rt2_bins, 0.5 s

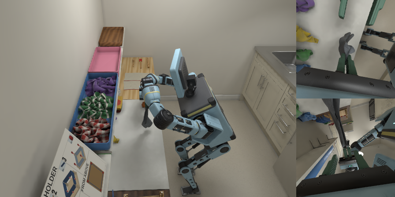R 450 -86 314, 1 100 0, -100 1 1, 51. L 450 21 313, -1 0 -100, -100 0 1, 6. Base. Camera 518 1239 1348, -5 -78 -62, -100 5 2

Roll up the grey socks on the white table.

0 128 128 128 128 128 128 136 128 128 128 128 128 128 240 128 128 128
